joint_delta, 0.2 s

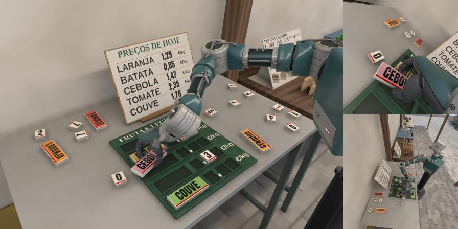R joints 81 20 -100 97 44 -90 111, 573 3 939, 3 2 -100, 88 -48 2, 41, tips 15 18 124, 24 75 125, 6 75 125, -10 43 56, -22 41 51. Torso joints 751. Base. Camera 450 584 1536, 8 -81 -58, -99 -12 3

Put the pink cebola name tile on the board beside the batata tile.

R493492500516538412617485t501512498i499494499m500494498r500500500l500500500 B500500500
